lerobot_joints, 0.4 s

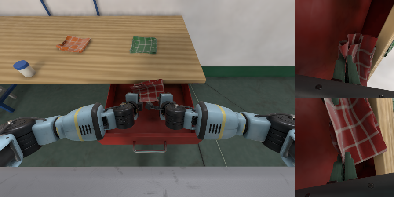R joints 82 30 -89 107 2 -67 -1, 553 -62 755, 78 18 -60, 61 0 79, 3. L joints 78 27 -84 106 1 -69 -7, 554 51 755, 78 -16 -61, 62 -1 79, 3. Torso joints 384. Base. Head 0 55. Camera 195 0 1276, 57 0 -82, 0 -100 0
{"right_j1.pos": 82.1, "right_j2.pos": 29.9, "right_j3.pos": -89.4, "right_j4.pos": 107.4, "right_j5.pos": 1.9, "right_j6.pos": -67.4, "right_j7.pos": -1.2, "right_grip.pos": 3, "left_j1.pos": 77.9, "left_j2.pos": 27.4, "left_j3.pos": -83.9, "left_j4.pos": 106.1, "left_j5.pos": 1.2, "left_j6.pos": -69.4, "left_j7.pos": -6.5, "left_grip.pos": 3, "t1.pos": 384.5, "forward.pos": 0.0, "left.pos": 0.0, "turn_left.pos": 0.0, "pan.pos": 0.0, "tilt.pos": 55.0}

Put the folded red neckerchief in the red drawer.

{"right_j1.pos": 81.3, "right_j2.pos": 29.3, "right_j3.pos": -89.1, "right_j4.pos": 104.3, "right_j5.pos": 18.5, "right_j6.pos": -65.4, "right_j7.pos": -4.1, "right_grip.pos": 0, "left_j1.pos": 76.5, "left_j2.pos": 26.6, "left_j3.pos": -82.8, "left_j4.pos": 103.0, "left_j5.pos": 17.5, "left_j6.pos": -69.1, "left_j7.pos": -9.2, "left_grip.pos": 0, "t1.pos": 383.5, "forward.pos": 0.0, "left.pos": 0.0, "turn_left.pos": 0.0, "pan.pos": 0.0, "tilt.pos": 55.0}
